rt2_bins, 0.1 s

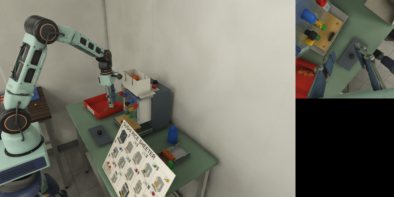R 504 139 270, 7 -7 -99, -67 -75 1, 53. Base. Camera 133 -830 841, 48 74 -48, 84 -54 0

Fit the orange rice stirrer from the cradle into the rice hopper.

0 130 111 131 127 128 113 157 128 128 128
